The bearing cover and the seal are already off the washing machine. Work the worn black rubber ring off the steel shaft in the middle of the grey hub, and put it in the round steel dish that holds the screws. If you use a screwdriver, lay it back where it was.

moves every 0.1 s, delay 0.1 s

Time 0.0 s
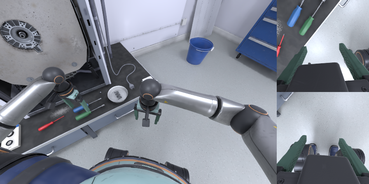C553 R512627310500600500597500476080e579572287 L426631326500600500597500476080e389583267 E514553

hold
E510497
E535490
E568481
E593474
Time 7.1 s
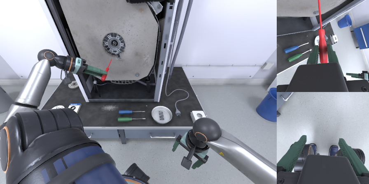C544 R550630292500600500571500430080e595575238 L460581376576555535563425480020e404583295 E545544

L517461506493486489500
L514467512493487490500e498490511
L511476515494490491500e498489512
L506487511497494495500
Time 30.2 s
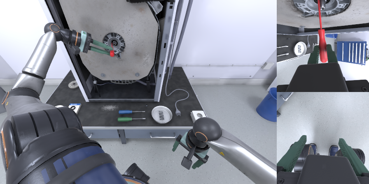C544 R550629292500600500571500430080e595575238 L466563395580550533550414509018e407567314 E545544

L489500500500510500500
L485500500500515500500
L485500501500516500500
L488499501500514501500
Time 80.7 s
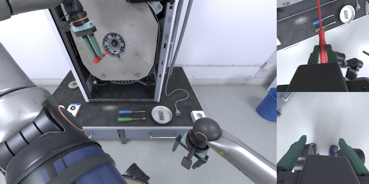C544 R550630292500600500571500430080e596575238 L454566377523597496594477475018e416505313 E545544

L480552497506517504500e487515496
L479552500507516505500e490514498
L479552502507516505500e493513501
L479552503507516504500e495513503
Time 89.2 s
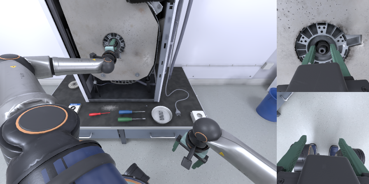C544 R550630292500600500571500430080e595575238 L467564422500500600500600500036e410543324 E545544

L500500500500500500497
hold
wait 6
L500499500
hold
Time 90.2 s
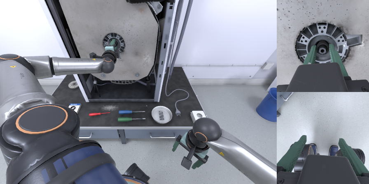C544 R550630292500600500571500430080e595575238 L467564422500500600500600500031e410543324 E545544

L500499500
hold
hold
L500500492
L501501482
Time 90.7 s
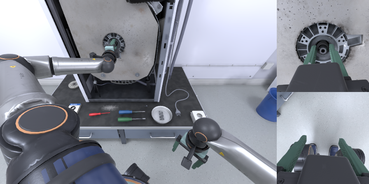C544 R550630292500600500571500430080e595575238 L467563422500500600500600500031e410543324 E545544

L503504471498500500500
L505508464496500500497
L508513458491500500496
L513520456485501499500
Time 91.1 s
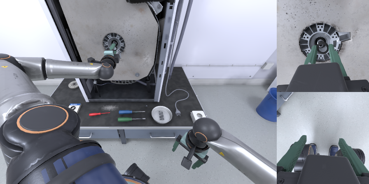C544 R550630292500600500571500430080e595575238 L469566408500505600500600495026e407541321 E545544

L521528460482501499497
L528535468482501499500
L534540476482501499497
L535540481482501500500
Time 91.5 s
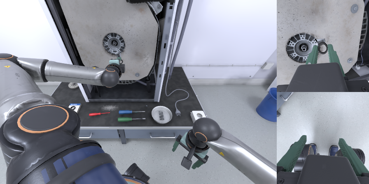C544 R550630292500600500571500430080e595575238 L478578393502530595502595470021e408542322 E545544

L536541485481501500497
L536542487481501499500
L536542488482501499500e534512522
L537541488482501499500e535510520
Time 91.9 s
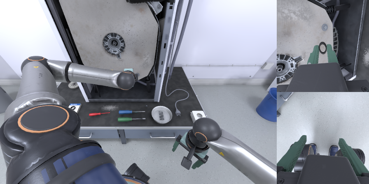C544 R550630292500600500571500430080e596575238 L496599385503558582502582442019e424550335 E545544

L537539489482501499500e532513516
L536541488481501499500e533515513
L535541488482501499500e533513511
L536541488482501499500
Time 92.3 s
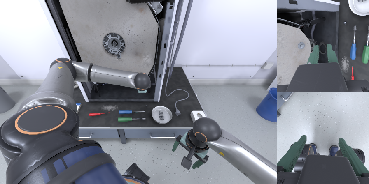C544 R550630292500600500571500430080e595575238 L510614381504575566502566425019e435555340 E545544

L534542489482501499500
L532543490482501499500
L529545492482501498500
L526546493482501498500
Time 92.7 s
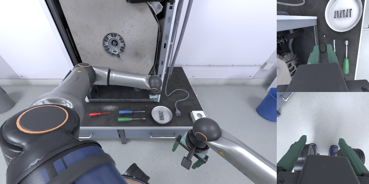C544 R550630292500600500571500430080e595575238 L525636376506592540502540408019e453563343 E545544

L522545495483502499500
L517543497485502499500
L510536499488501499500
L505528501491500499500
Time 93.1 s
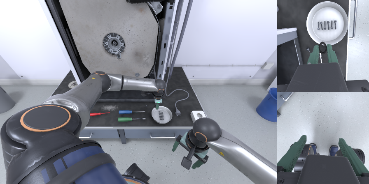C544 R550630292500600500571500430080e595575238 L533653375508598520501520402019e462569342 E545544

L502515501495500499500
L500505500
hold
hold
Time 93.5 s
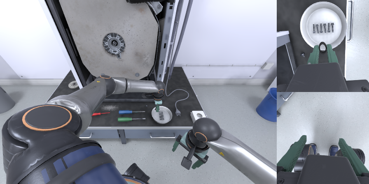C544 R550630292500600500571500430080e595575238 L534658375509599513501513401019e467573341 E545544

hold
hold
L500508503
L501518506
L502526505
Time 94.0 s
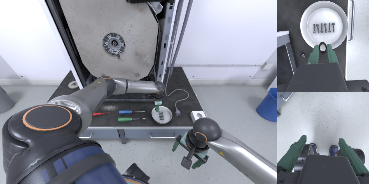C544 R550630292500600500571500430080e595575238 L533661376509599513501513401019e468574340 E545544

L502529504
L501530502
L500526501
L500520501
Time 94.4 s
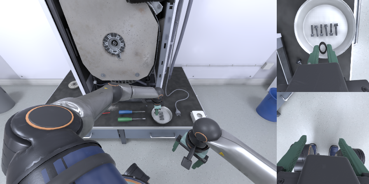C544 R550630292500600500571500430080e595575238 L534674377509599513501513401019e476581336 E545544

L500513501500500500517
L500508500
hold
hold
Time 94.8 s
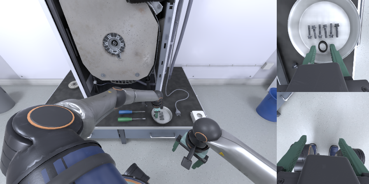C544 R550630292500600500571500430080e595575238 L534678377509599513501513401036e478583334 E545544

hold
L500488500500500500504e493491507
L500475499500500500520e484484513
L500463496
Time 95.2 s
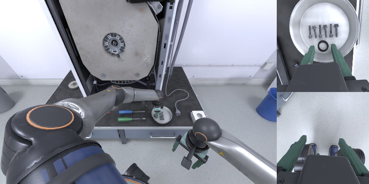C544 R550630292500600500571500430080e595575238 L534675377509599513501513401044e477581335 E545544

L500456491
L500453488
L500456486
L500465487
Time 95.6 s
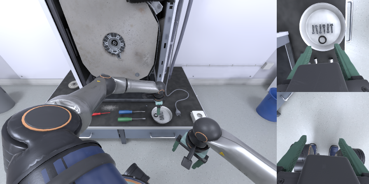C544 R550630292500600500571500430080e596575238 L534656373509599513501513401056e467573341 E545544

L500475490
L500488494
L500496498
hold
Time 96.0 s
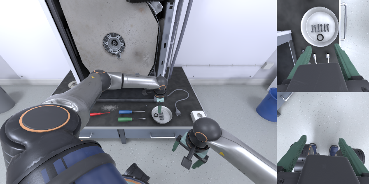C544 R550630292500600500571500430080e596575238 L534647370509599513501513401056e463568343 E545544

hold
hold
hold
hold
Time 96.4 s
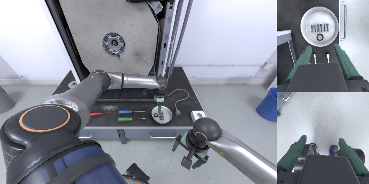C544 R550630292500600500571500430080e596575238 L534647370509599513501513401056e463568343 E545544

hold
hold
hold
hold
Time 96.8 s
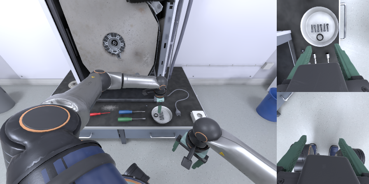C544 R550630292500600500571500430080e596575238 L534647370509599513501513401056e463568343 E545544

done
